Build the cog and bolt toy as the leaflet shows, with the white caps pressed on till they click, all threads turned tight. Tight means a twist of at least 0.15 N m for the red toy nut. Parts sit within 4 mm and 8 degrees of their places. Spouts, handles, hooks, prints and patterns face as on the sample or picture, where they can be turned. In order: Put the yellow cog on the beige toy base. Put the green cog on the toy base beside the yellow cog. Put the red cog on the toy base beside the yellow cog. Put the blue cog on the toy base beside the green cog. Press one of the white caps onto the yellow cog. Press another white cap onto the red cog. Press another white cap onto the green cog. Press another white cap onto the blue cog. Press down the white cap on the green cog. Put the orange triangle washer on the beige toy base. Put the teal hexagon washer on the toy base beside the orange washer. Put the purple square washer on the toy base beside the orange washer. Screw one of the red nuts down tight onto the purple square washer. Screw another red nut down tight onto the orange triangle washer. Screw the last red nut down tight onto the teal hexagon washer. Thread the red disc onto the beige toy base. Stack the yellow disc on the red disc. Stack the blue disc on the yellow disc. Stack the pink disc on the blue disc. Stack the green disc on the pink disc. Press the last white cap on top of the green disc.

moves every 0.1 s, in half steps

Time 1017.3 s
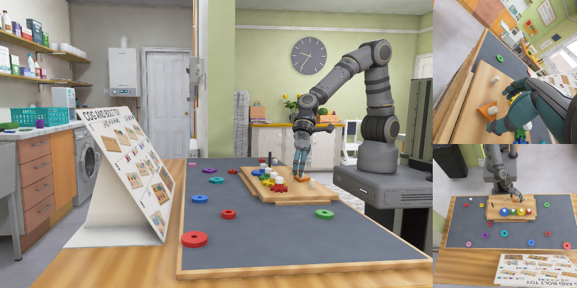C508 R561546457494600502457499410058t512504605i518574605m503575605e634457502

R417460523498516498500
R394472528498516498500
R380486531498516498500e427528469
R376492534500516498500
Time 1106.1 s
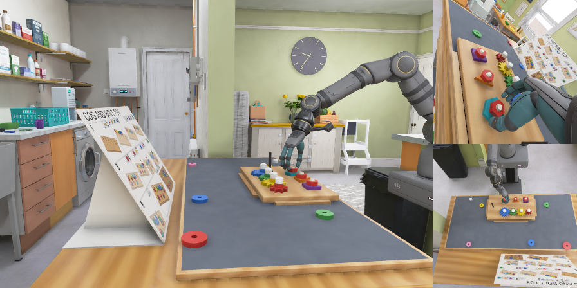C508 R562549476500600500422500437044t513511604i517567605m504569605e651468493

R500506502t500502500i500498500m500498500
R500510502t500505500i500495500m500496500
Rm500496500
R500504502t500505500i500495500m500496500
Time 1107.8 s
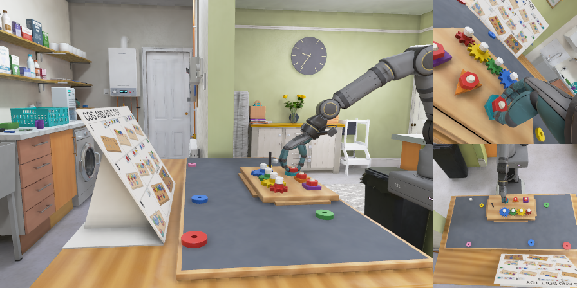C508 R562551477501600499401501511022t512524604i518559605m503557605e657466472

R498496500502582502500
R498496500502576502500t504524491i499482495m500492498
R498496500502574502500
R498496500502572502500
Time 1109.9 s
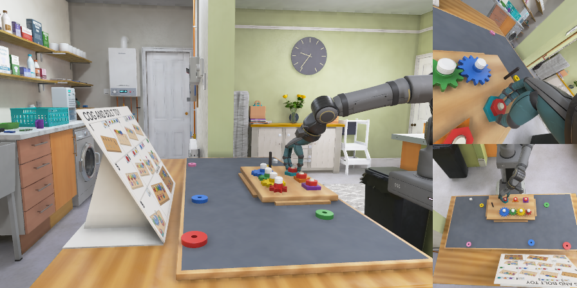C508 R562550476500600500461500592025t505521604i521559605m504558605e652488443

R500476502500498500500t501498500i500502500m500503500
R498464498500490500500t504491500i499508500m500507500
R490460494500478500500t505486500i498513500m500512500
R482464486500468500500t505484501i498516500m500516500
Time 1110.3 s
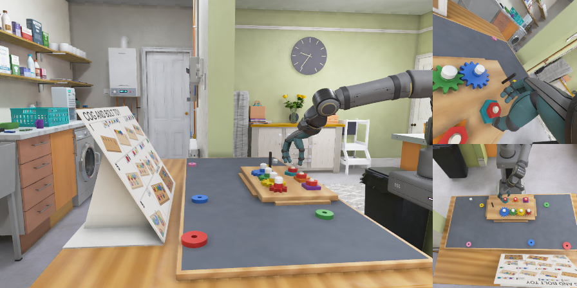C508 R561544476500600500453500588044t509511604i519569606m503567605e653485444

R474470475500462500500t504489501i498510500m500511500
R468474468500460500500i499504500
R463478461500458500500t502498500
R458480458500456500500
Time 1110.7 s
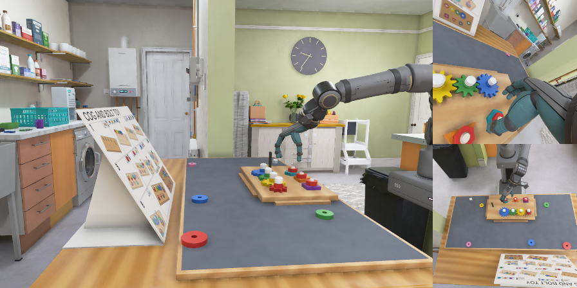C508 R555539469500600500432500573060t512503605i518576606m503575605e653482447

R453484455500456500500
R451488454500458500500
R450492452498458500500
R450492452498458500500
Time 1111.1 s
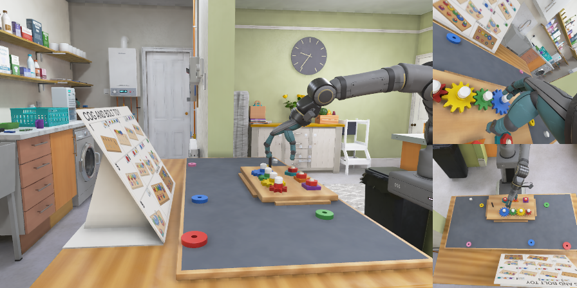C508 R546538460500600500415500552060t513503605i518576606m503575605e649483451

R450494452498458500500
R453496453500458500500
R453498453500458500500
R455500457498458500500
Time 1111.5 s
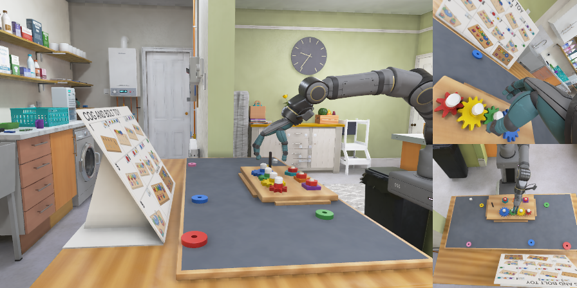C508 R538537451501600501404500528060t513503605i518576606m503575605e642487455

R458502460498458500500
R466504467498458500500
R471504472498460502500
R480504482498466502500
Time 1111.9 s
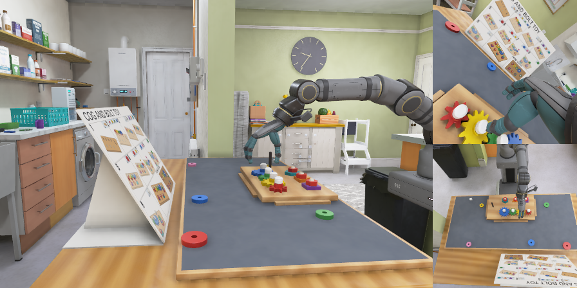C508 R531538445500600501400500502060t513503605i518576606m503575605e635494461

R488504490498474500500
R493504497500482500500
hold
R500500500
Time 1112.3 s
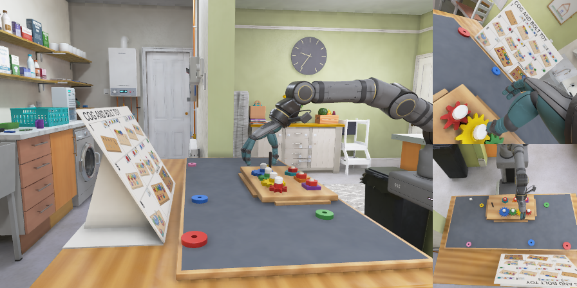C508 R530539444500600501400500492060t513503605i518576606m503575605e633496464

hold
hold
hold
B501502500
B505507500
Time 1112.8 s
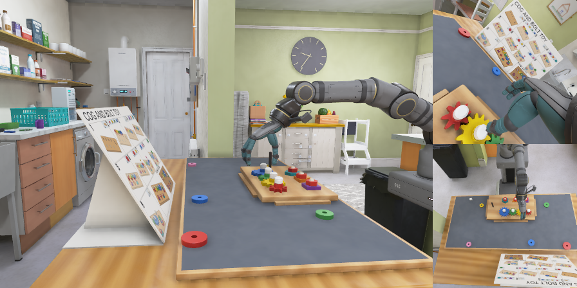C508 R530538444500600500400500492060t513503605i518576606m503575605e633496463

B511516500
B518526500
B524535501
B528542501
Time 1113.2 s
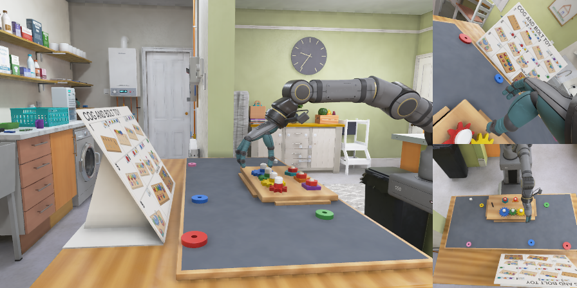C508 R523538431500600500400500492060t513503605i518576606m503575605e624496448

B532547501
B535552500
B537555500
B538557501
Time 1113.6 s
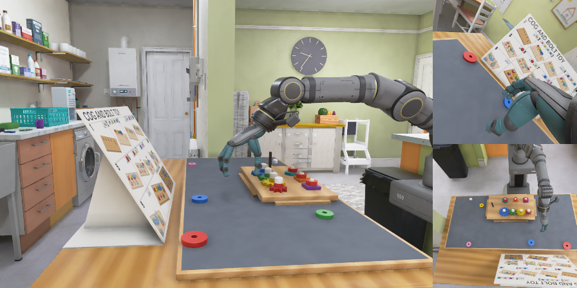C508 R512538411500600500400500492060t513503605i518576606m503575605e614496430

B538556501
B537554501
B535550500
B531545500
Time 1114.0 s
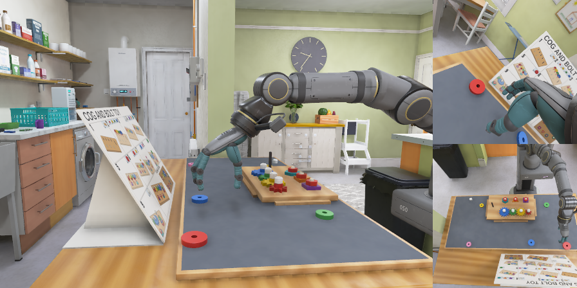C508 R496539383500600501400500492060t513503605i518576606m503575605e598496401

B526539501
B521532501
B516523500
B510514500
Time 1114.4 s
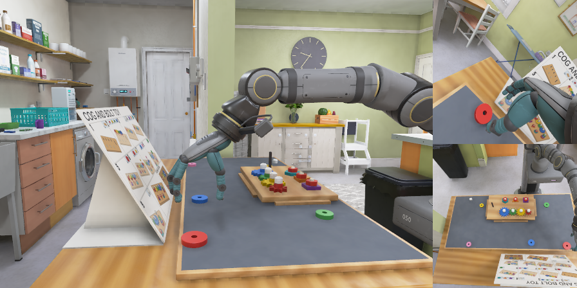C508 R490539370500600501400500492060t513503605i518576606m503575605e592496391

hold
hold
hold
hold
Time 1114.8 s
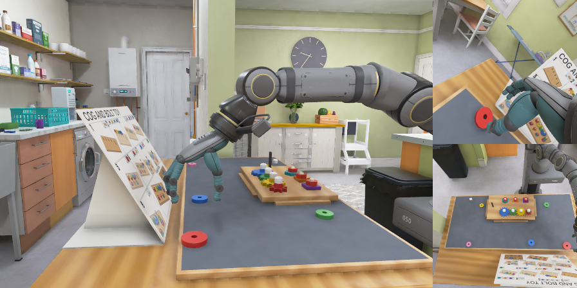C508 R489538370500600500400500492060t513503605i518576606m503575605e592496390

hold
hold
R498510511
R496522517500502500500
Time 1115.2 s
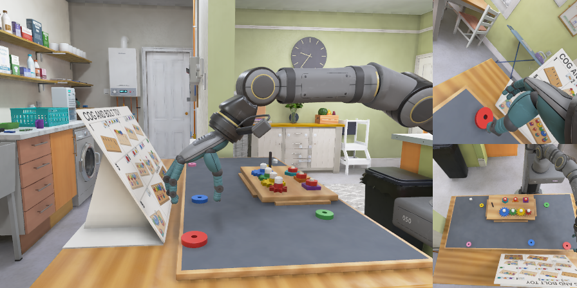C508 R489539370500600501400500491060t513503605i518576606m503575605e592496389

R496540519
R497548515
R498546509
R499534504
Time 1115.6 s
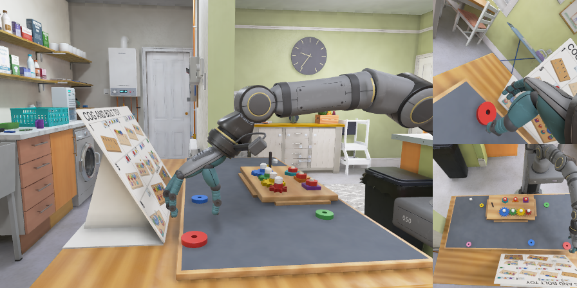C508 R488547372500600500400500492060t513503605i518576606m503575605e592497389

R498520502
R500510502
hold
hold
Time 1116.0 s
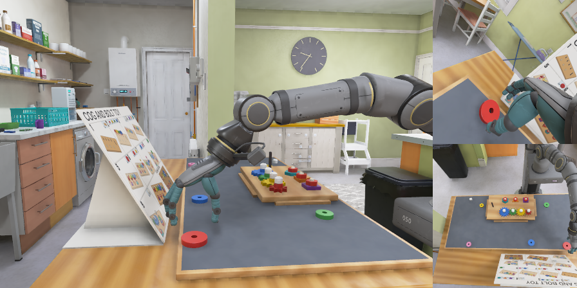C508 R488550372500600501400500492060t513503605i518576606m503575605e591497389

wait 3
R500498502
hold
hold
R500516502
R500532500
R500542500
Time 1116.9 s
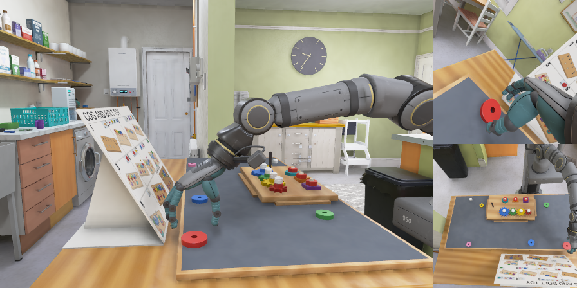C508 R488553372500600501400500492060t513503605i518576606m503575605e591498389

R500536500
R500524502
R500512502
R500504502
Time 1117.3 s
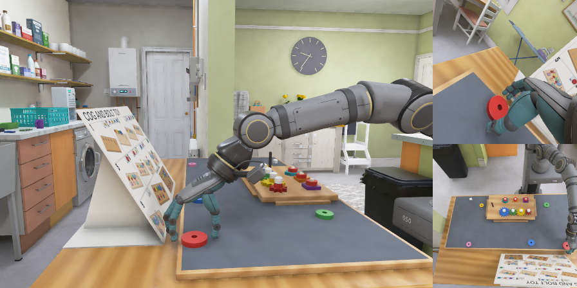C508 R488557372500600501400500492060t513503605i518576606m503575605e591499388

hold
hold
hold
R500502500t500504500i500497500m500495500
R502504500
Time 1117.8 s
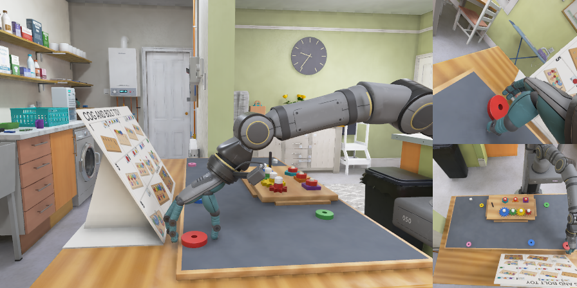C508 R488558372500600501400500492057t513505605i518574606m503573605e591499388

Rt500504500i500497500m500495500
Rt500504500i500496500m500495500
Rt500504500m500495500
Rt500504500i500497500m500495500
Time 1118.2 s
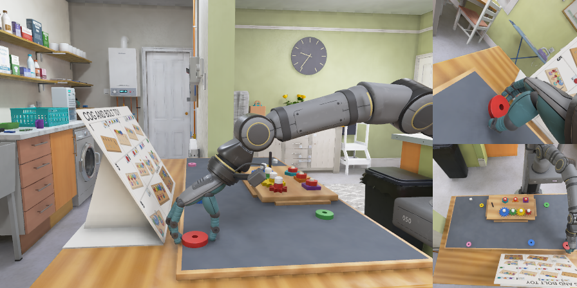C508 R488558372500600501400500492047t513509605i518570606m504567605e591499388

Rt500504500i500496500m500495500
Rt500504500i500496500m500495500
Rt500499500i500495500m500499500
Ri500495500
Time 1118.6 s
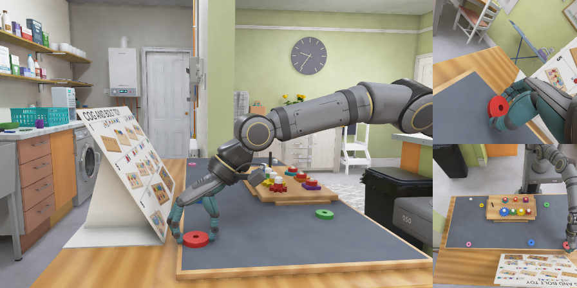C508 R488558372500600501400500492043t513510605i518566606m503565606e591499388

Ri500494500
R500496502i500497500
R502478508t500506499i500497499m500498499
R508458517t501512499i499495499m500496499
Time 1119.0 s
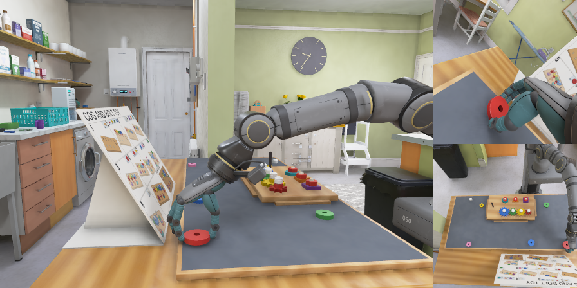C508 R488556373500600501400500492041t513510604i518563606m503564605e591499388

R520444543t501515498i499493498m500495499
R534442570
R545448595i500491498m500495499
R552456605
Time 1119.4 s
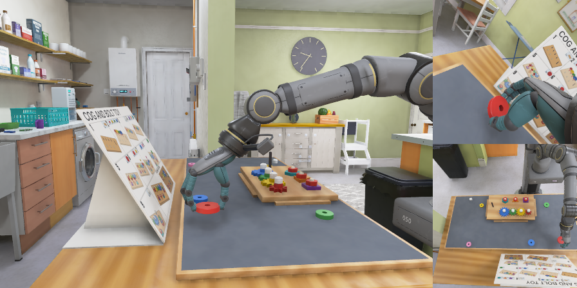C508 R494546385500600500400500492040t513511604i518563605m503563605e596486392

R553466609
R553472611
R553476611
R553478613
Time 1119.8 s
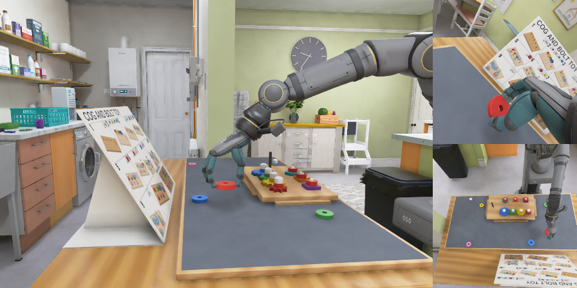C508 R505541408500600500400500492040t513511604i518563605m503563605e606471404

R553480613
R553482613
R553482613
R551484614
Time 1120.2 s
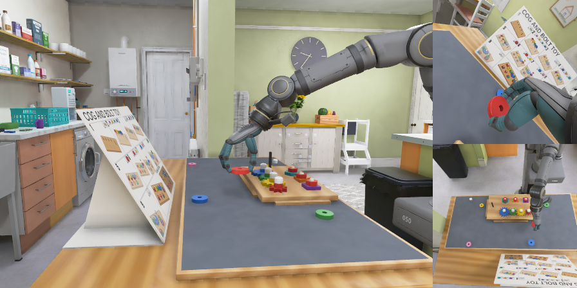C508 R514538426500600500400500492040t513511604i518563605m503563605e611467411

R551486614e526484535
R553488613
R553490613
R553490613
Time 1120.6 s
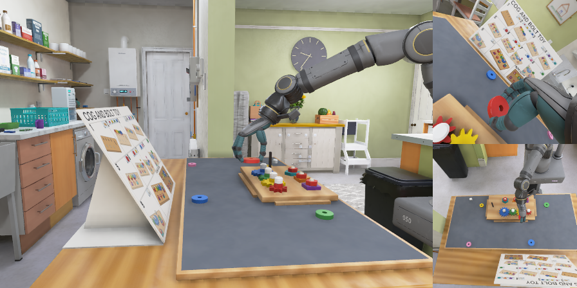C508 R524536447500600500400500492040t513511604i518563605m503563605e616464417

R554492615
R553492613
R553492613
R553494613
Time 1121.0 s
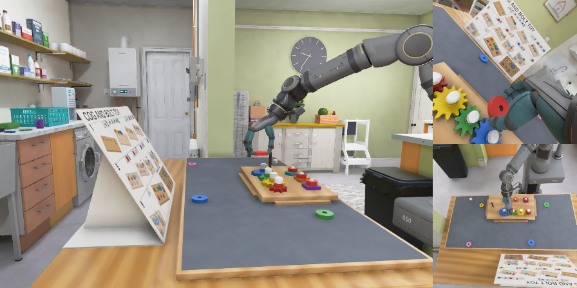C508 R534535467500600500400500492040t513511604i518563605m503563605e618464424

R551496614
R551500614
R551500610
R548502600500502500500
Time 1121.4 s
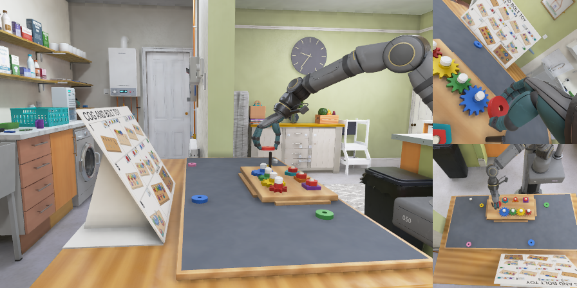C508 R543534488500600500400500492040t513511604i518563605m503563605e617467433

R537506578
R524508552
R512506528
hold
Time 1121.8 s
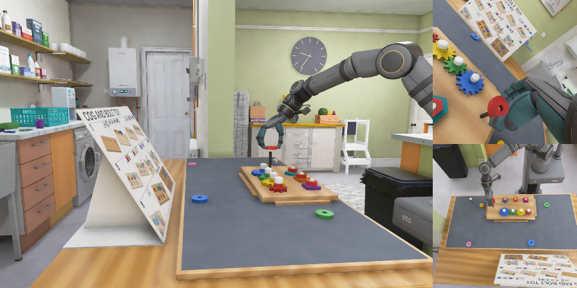C508 R547536497500600500400500493040t513511604i518563605m503563605e617471439

R503502503
R500500500t499513499m500494499
hold
hold
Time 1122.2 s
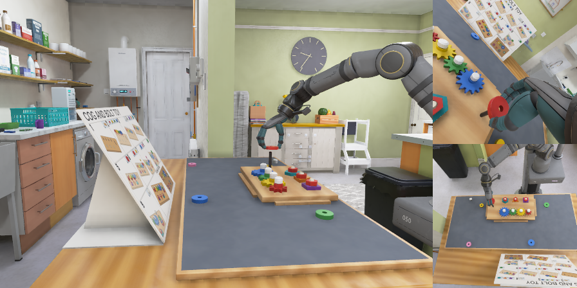C508 R548536497500600500400500493040t512510605i518563605m503563605e617471439

hold
R500500500
Rt501514498i500493499
hold
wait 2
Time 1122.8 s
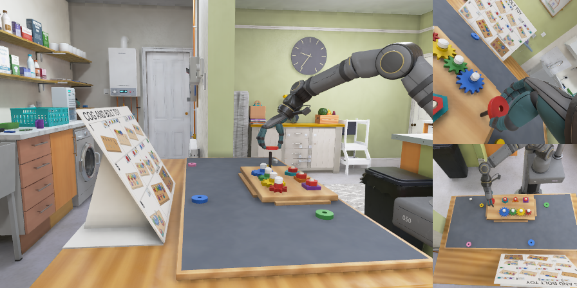C508 R548536497500600500400500493040t512511604i518563605m503563605e617471439

hold
R498500498
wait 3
R497506497502498500500t502514498i499492499
R495514495506498501500
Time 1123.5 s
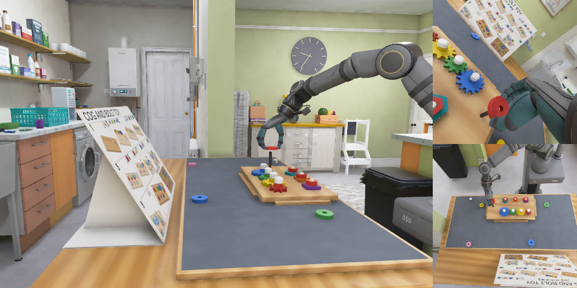C508 R547536497500600501400500493040t512511604i518563605m503563605e617471439

R495520495508500500500
R496524499510500500500
R498534498
R498548498
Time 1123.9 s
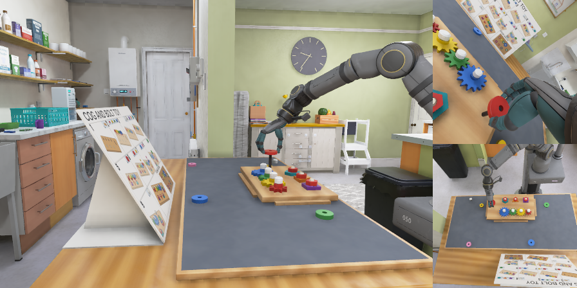C508 R547541497500600506400500492040t513511604i517563605m503563605e616470438

R500556498
R500556498
R500546498
R498534498
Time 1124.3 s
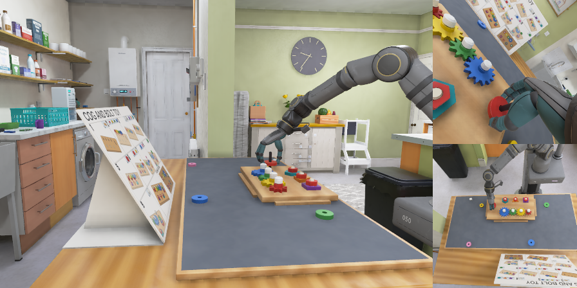C508 R547550497500600506400501492040t513511604i517563605m503563605e615473440

R500520498
R500510500
hold
R498502500
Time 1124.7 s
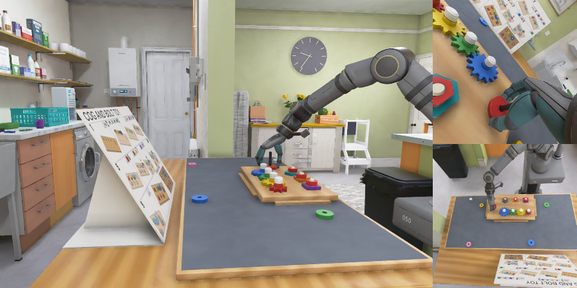C508 R547553497500600506400500492040t512511604i517563605m503563605e614474441

hold
hold
R500500498t500510499i500494499m500496499
R500498498t500503500i500498500m500499500
Rt500499500i500501500m500501500
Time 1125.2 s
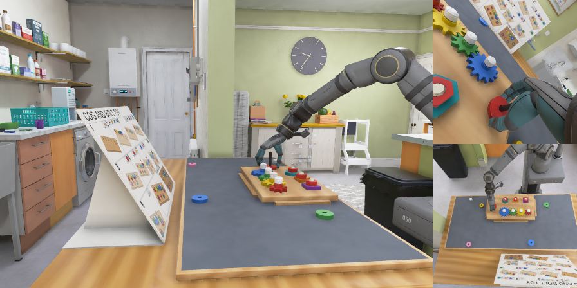C508 R547553497500600506400500492040t512510604i517563605m503563606e614473441

R500496500t500499500m500501500
R500478500t501499500i500502500m500502500
R500458500t501498500i500502500m500503500
R500442500t500495500i500507500m500507500
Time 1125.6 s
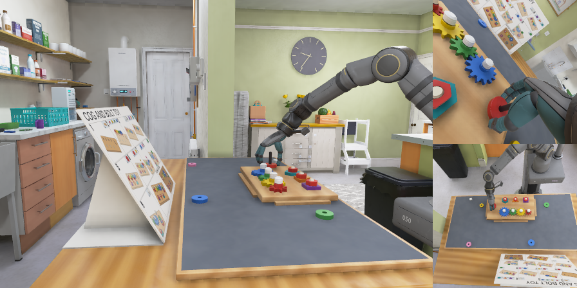C508 R547550497500600506400500492045t513508604i517565605m503565606e615473440

R498436502t500493500i500510500m500510500
R501440514498502500500t500496500e500494492
R505452532498506500500e495506505
R510478563496508501500
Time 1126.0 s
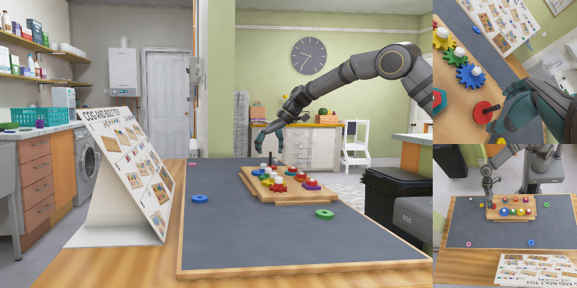C508 R547539499500600505400500494059t513503605i517575606m503575606e616471439

R514506593496508501500
R517534607496510501500
R517550597496510501500
R510550565
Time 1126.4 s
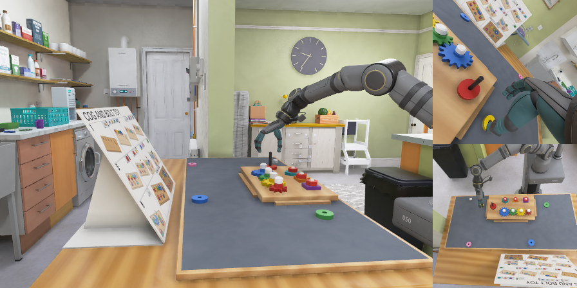C508 R550543516500600502400500499060t513503604i517575605m503575606e613482450

R506542536498504500500
R501528514498502500500
R501516504
R500506500498500500500
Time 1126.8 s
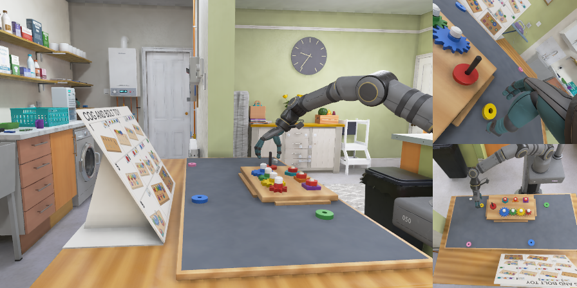C508 R551549521500600501400500501060t513503604i517575605m503575606e613488455

hold
hold
hold
R500516498t500505500i500496500m501495500
